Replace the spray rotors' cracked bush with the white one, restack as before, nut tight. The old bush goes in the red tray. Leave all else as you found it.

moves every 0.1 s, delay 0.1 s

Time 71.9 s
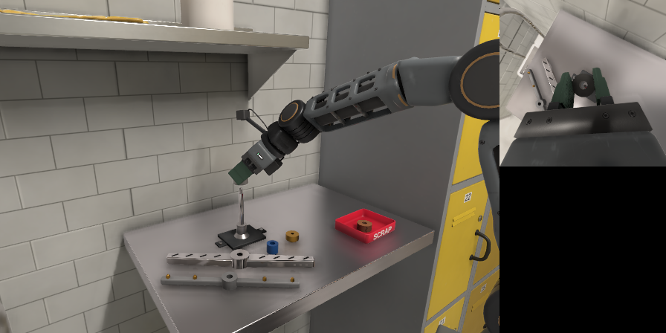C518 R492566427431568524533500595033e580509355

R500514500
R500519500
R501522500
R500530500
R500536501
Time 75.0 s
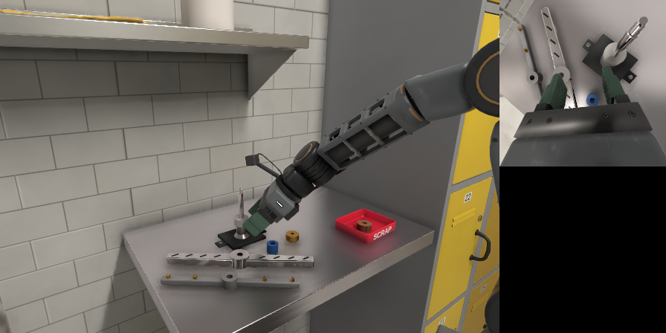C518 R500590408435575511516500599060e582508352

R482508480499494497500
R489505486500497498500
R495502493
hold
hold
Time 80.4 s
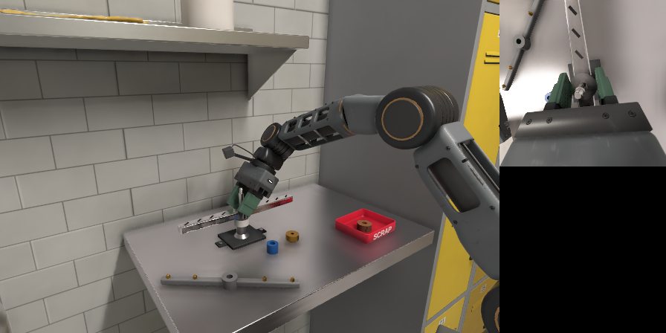C518 R492588425448579467446500584040e566524378

hold
hold
R500503500500500500510
R500503500500500500506
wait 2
R503496502
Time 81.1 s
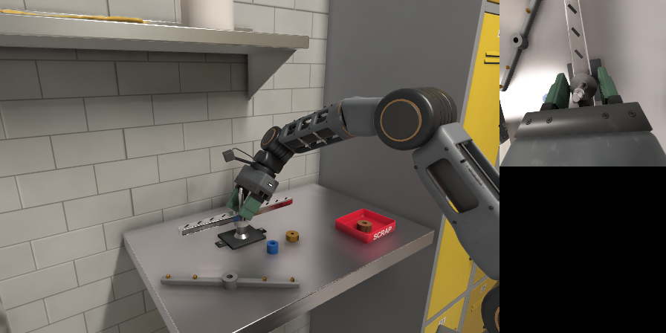C518 R492589425448579467446500584048e566524378

R508488505
R515480507500502500500
R521474508500506499500
R524480501500510499500
R523494487501514498500
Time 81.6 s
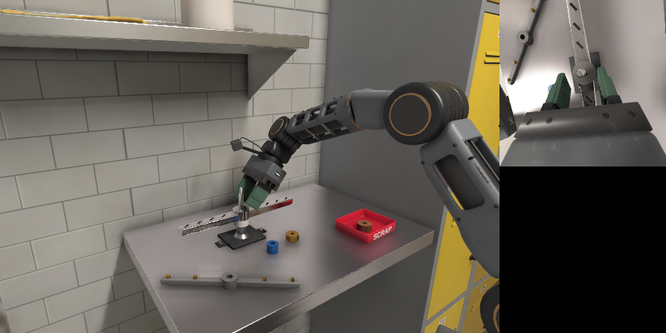C518 R498581428447579469449500586046e570521376

R519507477501517498500
R515516473501519498500
R512522473500518498500
R509524475500517498500
R506522481500514499500
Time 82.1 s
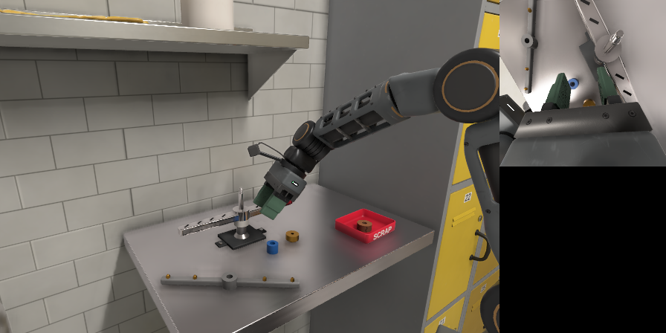C518 R508586416443581487478500598046e580510360

R504519487500508499500
R502514493500504499500
hold
R500501499
hold
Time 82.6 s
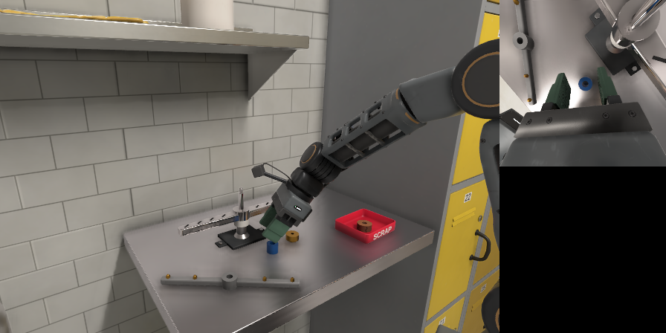C518 R510594410443582496493500600046e582509356

hold
R500509500
R500518500
R499521500
R500517500
R500510500
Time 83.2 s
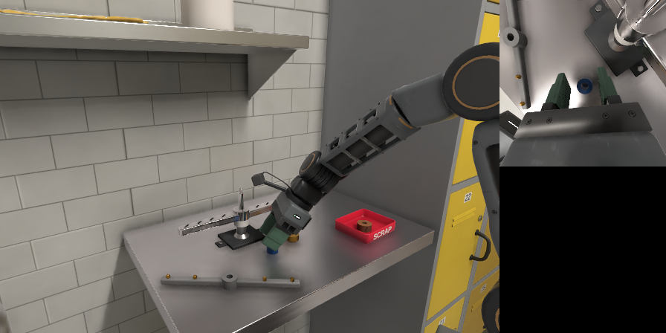C518 R509601410443582496493500600046e579510359

hold
R500500500
hold
R500500500500500500460
R500500500500500500460
R500500500500500500460
hold
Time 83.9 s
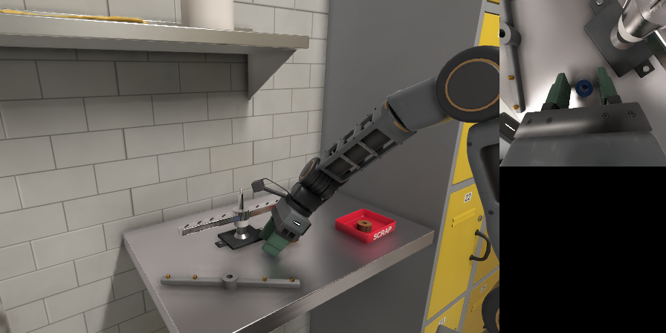C518 R509603410443582496493500600041e579510360

R500500500500500500460
hold
hold
hold
R500498500
R500491500
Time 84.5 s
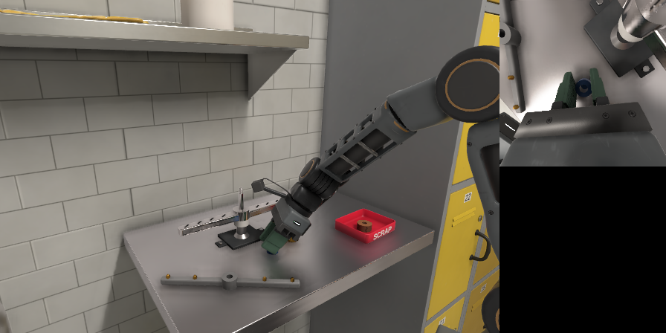C518 R510603410443582496493500600025e579510360

R499481501500502500500
R497469503500506500500
R494459507500510500500
R489453511500514500500
R485452514500516500500
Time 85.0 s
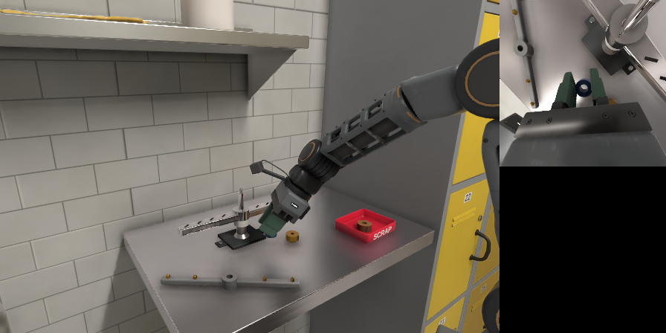C518 R508590411443582501502500600025e583508354

R481454517500517500500
R479459521500517500500
R475469523500515500500
R475479524500513501500
R480493518500509501500
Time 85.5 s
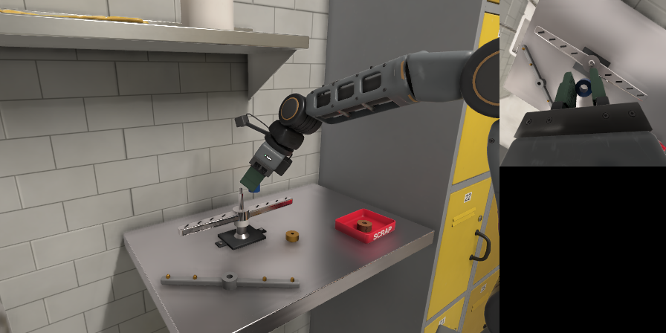C518 R496566423446582519533500594025e579509355

R487504511500505501500
R494505505
R498502502
hold
hold
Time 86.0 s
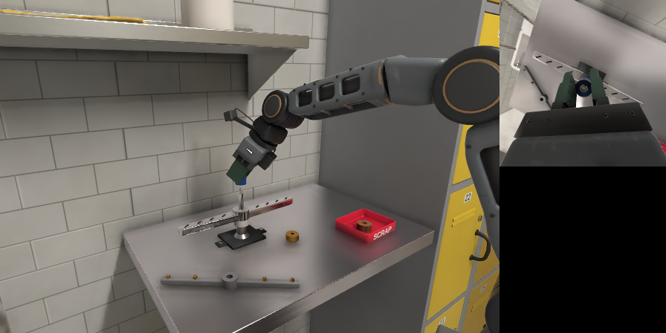C518 R491566427447582523539500592025e576511358

R501507500
R501513500
R500518500
R500520500
R500525500
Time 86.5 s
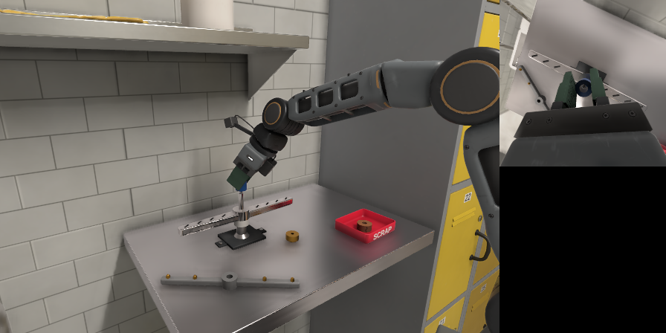C518 R491572427447582523539500592025e575511359

R500527500
R500522500
R500513500
R500506500
hold
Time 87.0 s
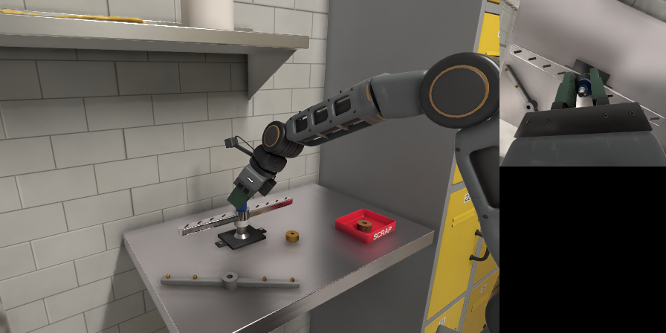C518 R491583428447582523539500592025e573512361

hold
R500502500500500499525
hold
hold
hold
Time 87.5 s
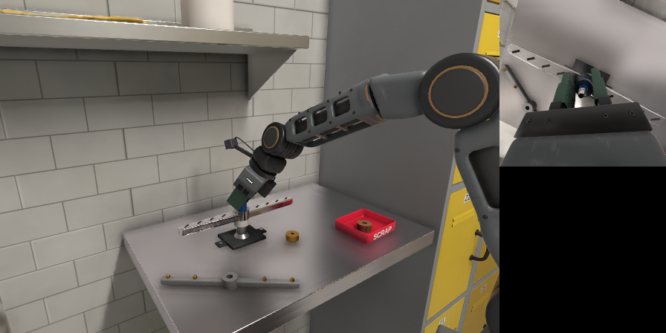C518 R491583428448582523539500592038e573513361

hold
hold
R502496499
R506490497
R512484494
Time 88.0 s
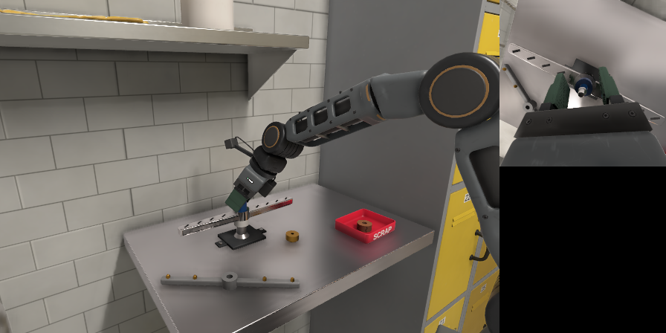C518 R492582427447582523539500592050e574512360

R517481492
R521485484
R525495473
R522505464499499500500
R514513458499496500500
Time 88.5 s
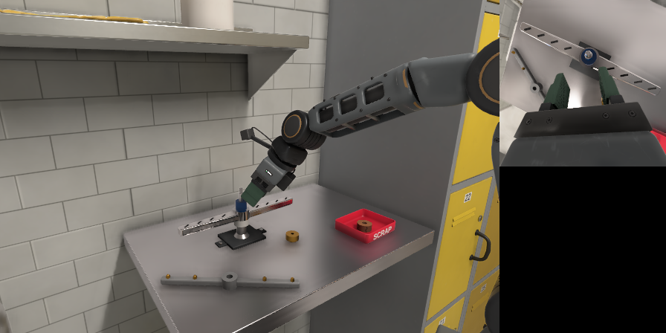C518 R504577415447582522539500592050e585506348

R501518456500492500500
R490521456500489500500
R480522459500487500500
R473522462499486500500
R471520466499486500500
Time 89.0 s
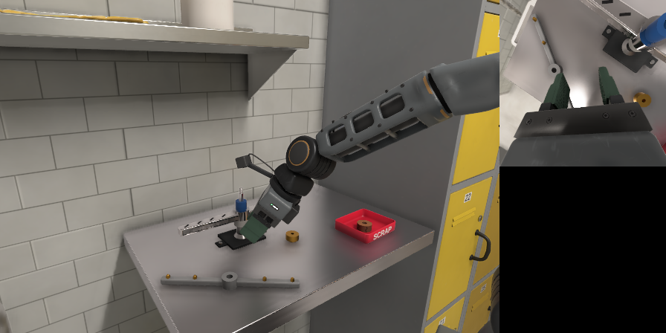C518 R497588392444582511519500598050e585506345

R472517470500488500500
R477513476500491500500
R485509482500495500500
R492505489
R497502495
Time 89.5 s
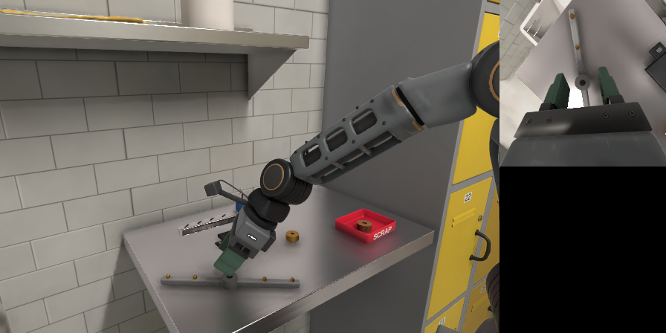C518 R487594381443582504506499600050e578508347

R499500499499499500500
hold
R500500500500500500500
R500505501
R500514501
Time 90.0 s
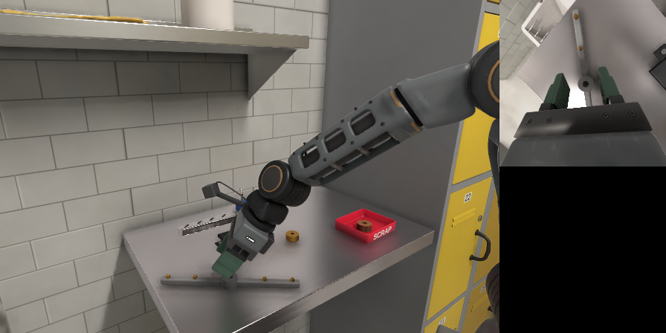C518 R487595381443582503505500600050e578508347

R500519500
R500518500
R500513500
hold
hold
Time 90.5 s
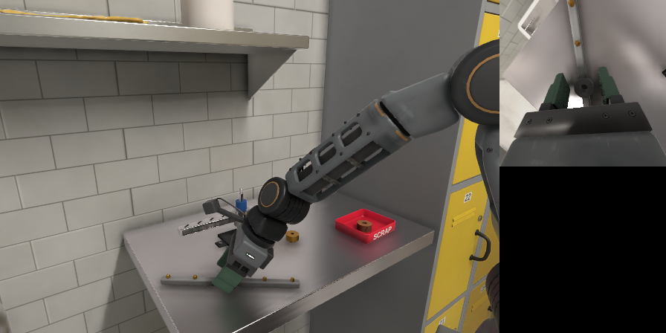C518 R487603381443582503505500600050e574509349

R501500500
hold
R500500500
R500500500500500500460
R500500500500500500460
R500500500500500500460
hold
R500500500500500500460
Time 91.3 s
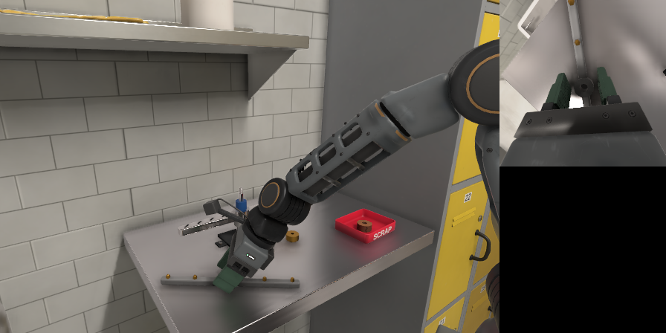C518 R487603381443582503506500600041e574509349

hold
hold
hold
R500495501
R500486502
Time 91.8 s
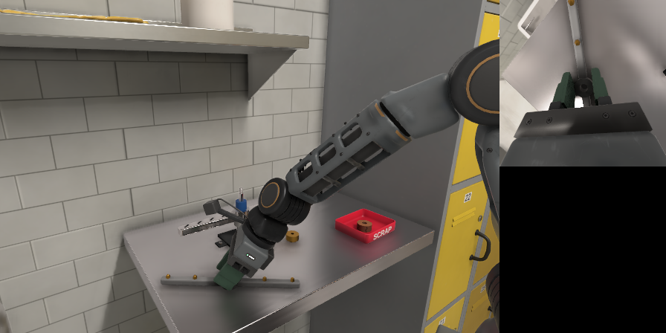C518 R487603381443582503505500600030e574509349

R501475509500496500500
R502466518500491500500
R503461527500487500500
R503459532500484500500
R504460535500483500500
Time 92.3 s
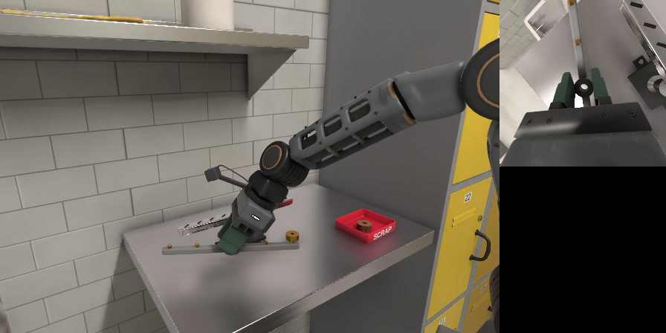C518 R488584391443582492487500599030e578508351

R504462537500482500500
R504465539500482500500
R505470542500483500500
R505477543500483500500
R505484543500485500500
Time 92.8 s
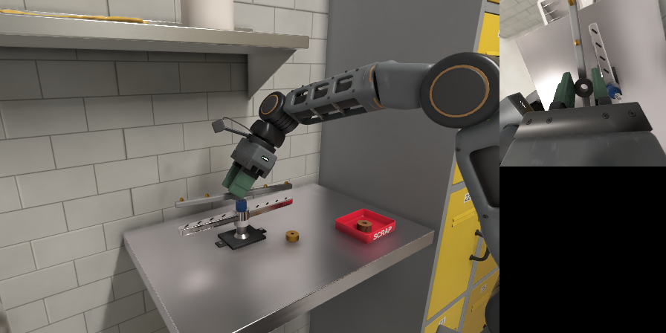C518 R490567411448582476458500591030e574512361

R504495535500489500500
R502505523500494501500
R500508511
R500505504
R500501501501500500500
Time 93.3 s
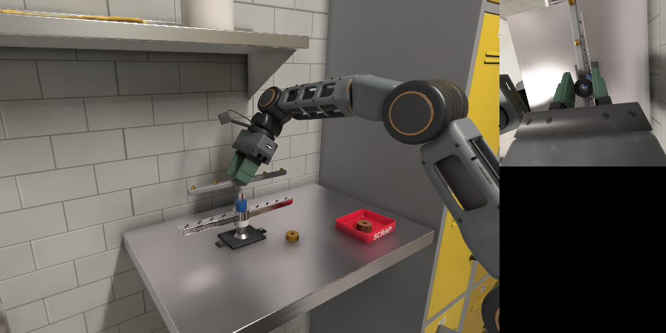C518 R492567425451582469446500584030e568521374

hold
hold
R500504499
R499509499
R499513500
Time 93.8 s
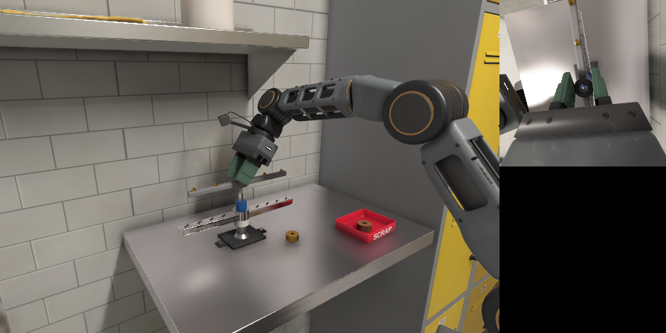C518 R491569424452582469446500584030e568521374

R500515500
R500516500
R500516500
R500513500
R500509500
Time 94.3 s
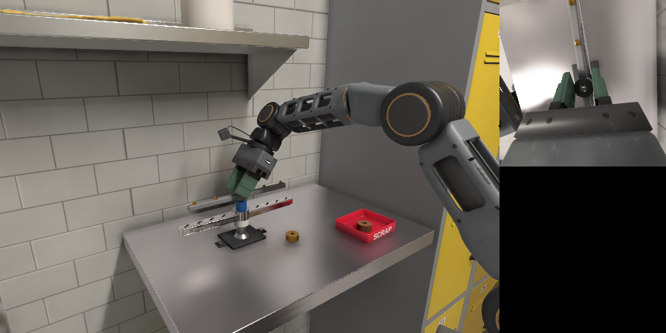C518 R491577424452582469446500584030e567522375

hold
hold
R500502500499500499522
hold
R500502500500500500500
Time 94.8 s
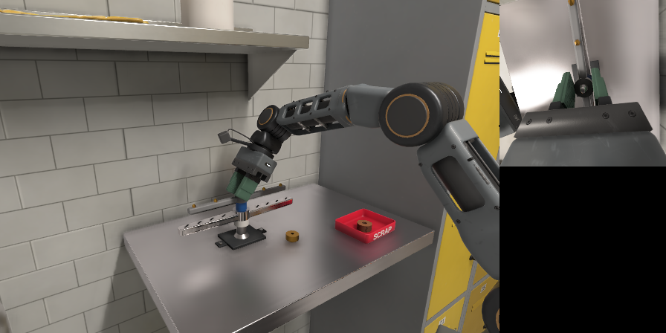C518 R491578424452582468446501584036e567522375

hold
hold
hold
R501499501
R505493503
R509485505500499500500
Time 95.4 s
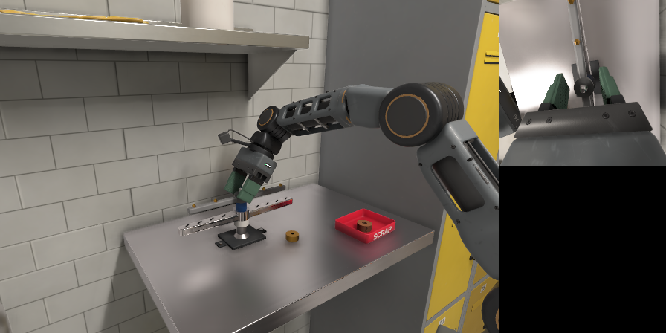C518 R492577425452582469446500584052e567522375

R514478506501496499500
R518476506502492497500
R518481502503488496500
R516488496504485496500
R515494493504483495500
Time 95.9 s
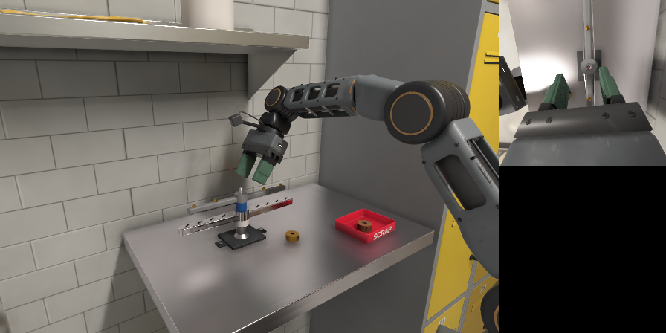C518 R500567427460585466434500576052e569521376

R516497492504483495500
R515501493505483496500
R515504492505483496500
R515506493505483496500
R514509494506483497500
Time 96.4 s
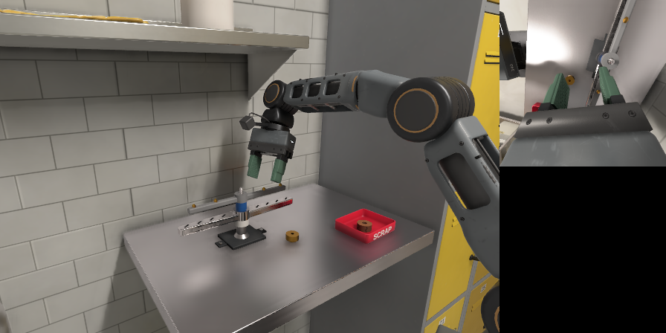C518 R508567422479591463414500551052e569520374

R513510495506483497500
R512511496506483497500
R511513498506483498500
R511513498506483499500
R510513499507483499500
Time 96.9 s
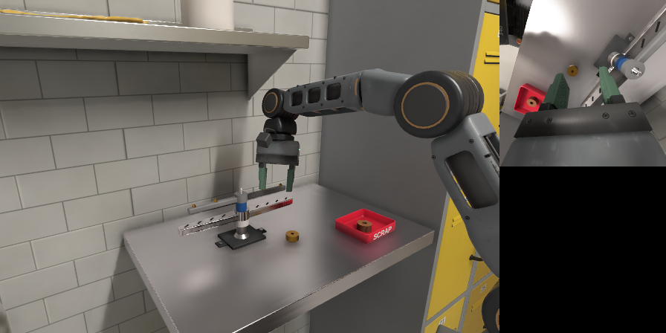C518 R516574420495595470401500517052e571517370

R510513499507483499500
R509514500506483500500
R508514501506483500500
R507515501507484500500
R507514501507484501500
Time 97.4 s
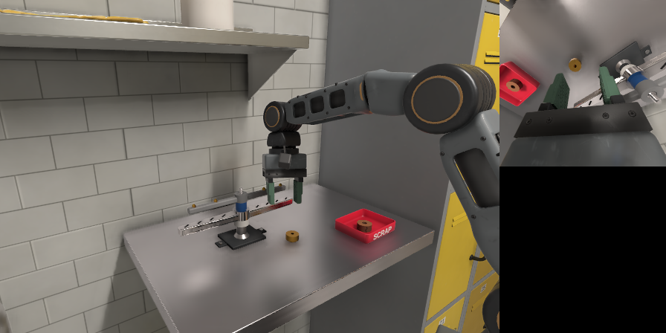C518 R520581420502598481401500488052e572515367

R507514502506483502500
R507515503506483502500
R506515503506483502500
R505514502506484502500
R504515502505485502500
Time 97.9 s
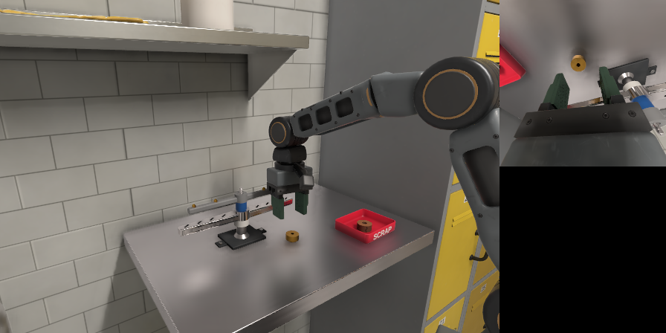C518 R524590421503600494411500455052e574513364

R504515503505486503500
R503515503503490502500
R502514501502494501500
R501509500
hold
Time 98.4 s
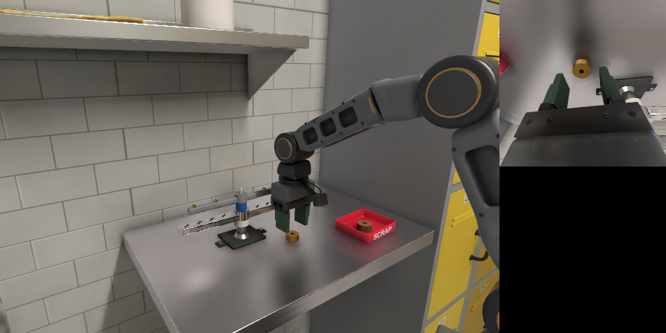C518 R525597422500600500420500440052e575513363

hold
hold
R500508501
R501517501
R501520501
R500517500
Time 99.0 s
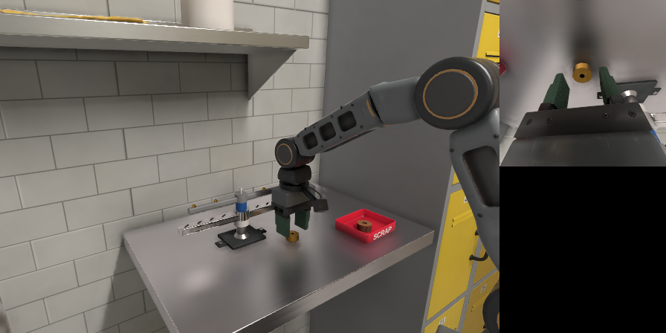C518 R526601422500600500420500441052e574514365

R500510500
hold
hold
hold
R500499499500500500460
R500499499500500500460
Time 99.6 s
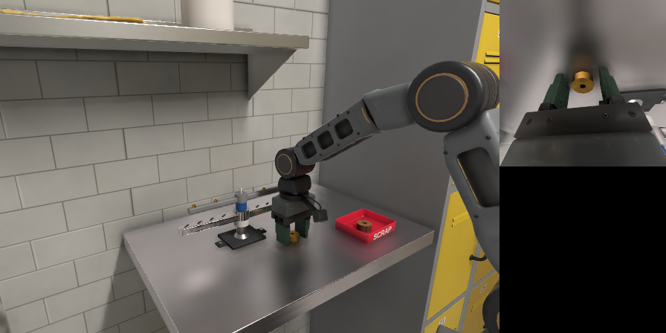C518 R526605422500600500419500441052e573515366

R500500500500500500460
R500500501500500500460
R500500500500500500461
hold
hold
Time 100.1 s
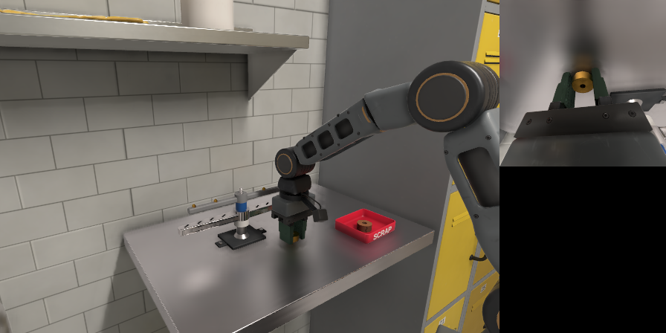C518 R526605422500600500419500441030e573515366

hold
R500495500500499500500
R500486500500498500500
R499481500500494500500
R498481499500488500500
R498485499500484500500
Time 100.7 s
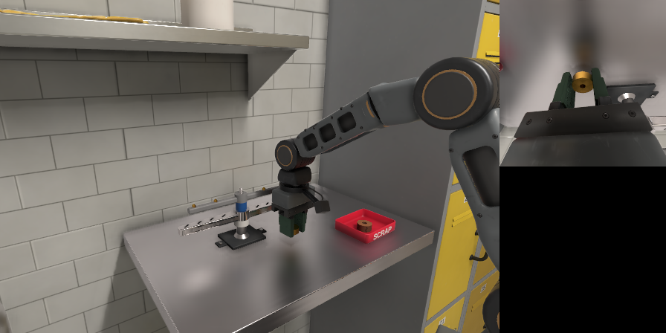C518 R525598422500600500426500433030e574513364

R498487499500482500500
R498489499500481500500
R498490499500481500500
R497490499500481500500
R497490499500481500500
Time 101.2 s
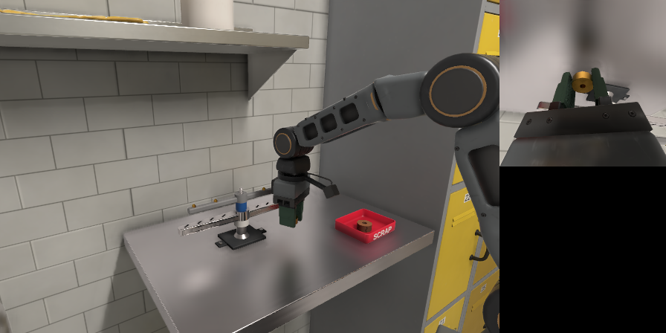C518 R524592421500600500454500411030e575512362

R497490498500481500500
R496490498500482500500
R496490498500482500500
R496491499500481500500
R495491499500481500500
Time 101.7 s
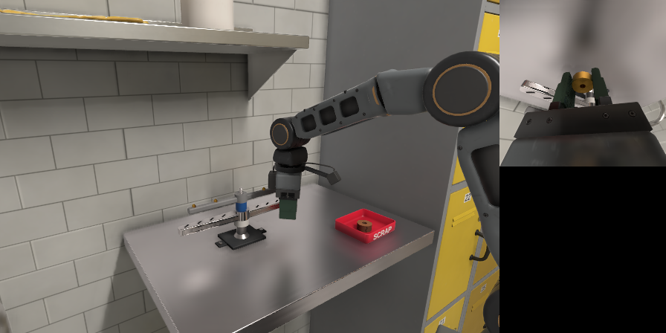C518 R522587421500600500488500401030e575512361

R495491498500481500500
R495491498500481500500
R495491499500482500500
R495491499500482500500
R495491499500481500500
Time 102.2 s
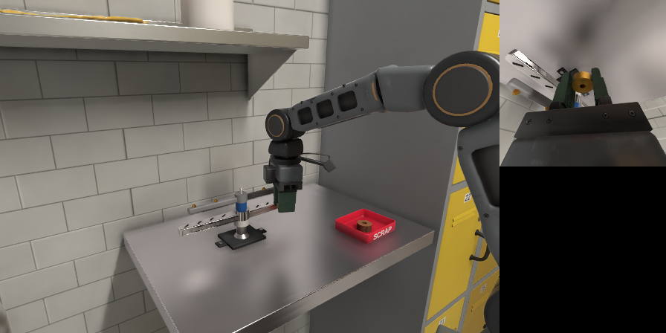C518 R519582420500600500523500403030e575512361

R494492498500481500500
R493492499500481500500
R494492499500482500500
R494492499500482500500
R493492499500481500500
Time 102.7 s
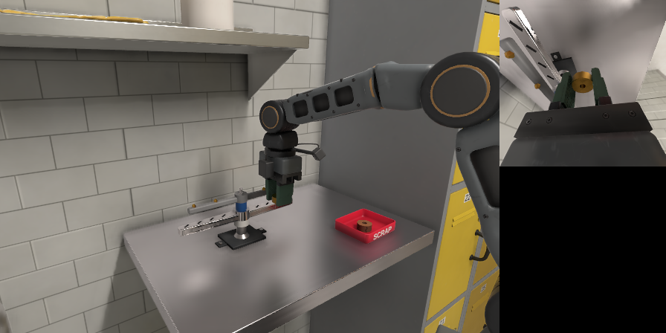C518 R516578419500600500556500417030e574512361

R493493499500481500500
R493493500500481500500
R493492500500482500500
R493492500500482500500
R493493500500481500500
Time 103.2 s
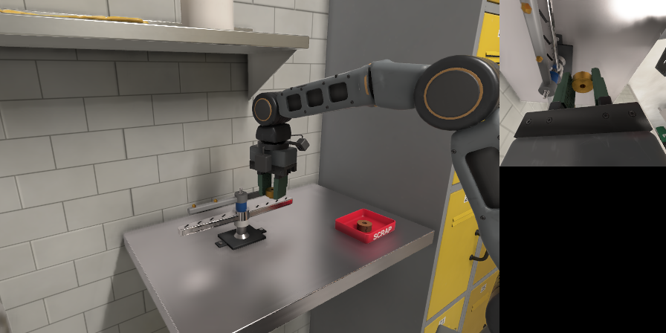C518 R512574419500600500579500439030e572513361

R493494501500481500500
R492493501500481500500
R492493501500481500500
R492494501500482500500
R492495501500482501500
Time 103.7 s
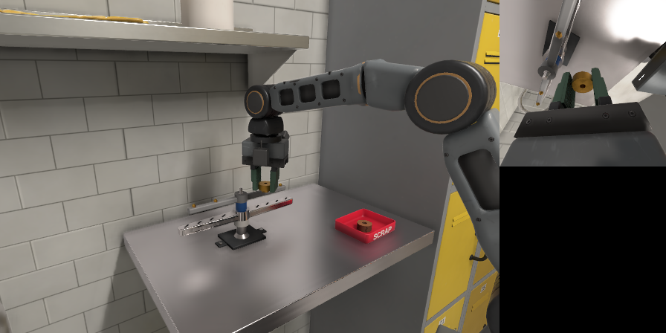C518 R508570420500600500597500475030e569515363

R492495501500481501500
R492494502500481500500
R491494503501481500500
R491496503501482500500
R492496503500482500500
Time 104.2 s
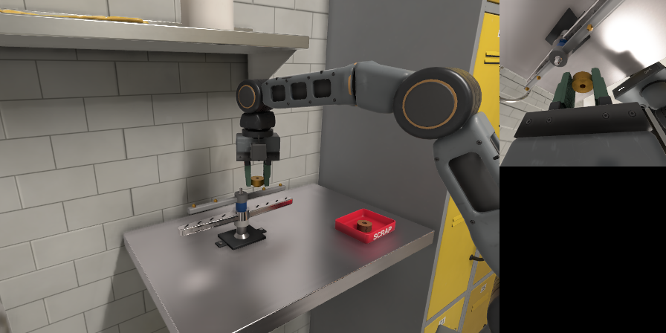C518 R503568421500600500600500507030e566517364

R492496504500481500500
R491496504500481500500
R491497504500481500500
R491498505500481500500
R491499505500482500500
